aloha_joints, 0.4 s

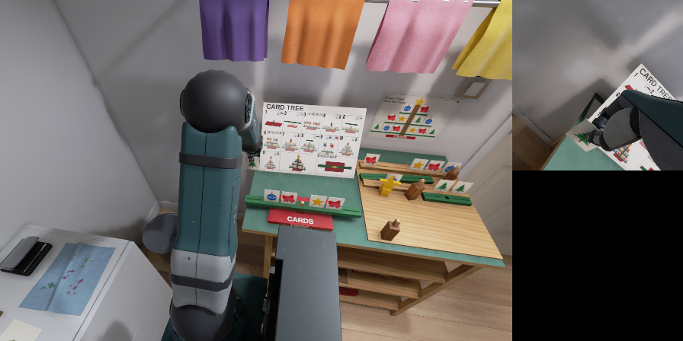R joints 89 29 114 -3 -1, 84 -564 997, -1 -6 -100, 3 -100 6, 0, tips 15 39 124, 20 50 125, 5 51 125. Torso joints 699. Base. Head -80 47. Camera -46 94 1650, 12 -67 -73, -98 -17 0
[1.554, 0.509, 1.992, -0.060, -0.015, 0.00, 0.015, 0.039, 0.124, 0.020, 0.050, 0.125, 0.005, 0.051, 0.125, 0.699, 0.000, 0.000, 0.000, -1.396, 0.821]

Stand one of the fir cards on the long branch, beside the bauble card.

[1.587, 0.351, 2.304, -0.195, -0.038, 0.00, 0.017, 0.055, 0.118, 0.020, 0.039, 0.121, 0.005, 0.046, 0.123, 0.699, 0.000, 0.000, 0.000, -1.396, 0.821]
